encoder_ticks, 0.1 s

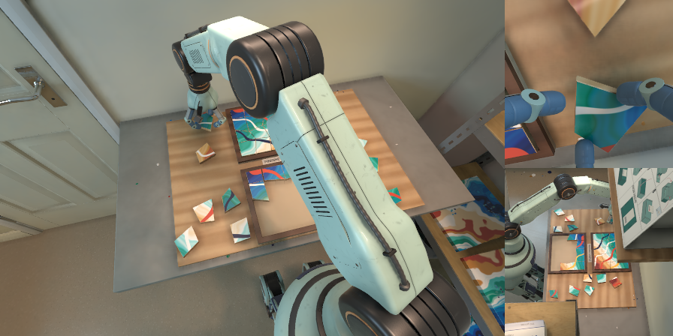R joints -20 49 66 -3 57 -24, 584 216 64, 1 0 -100, 70 71 0, 52, tips 0 -30 139, 33 15 141, -33 14 141. Torso joints 274. Base. Camera 37 195 685, 47 -11 -87, -23 -97 0
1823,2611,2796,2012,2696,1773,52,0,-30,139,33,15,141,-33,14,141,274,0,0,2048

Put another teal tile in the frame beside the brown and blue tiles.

1832,2515,2973,2011,2619,1867,36,0,-30,139,22,13,138,-21,13,137,273,0,0,2048
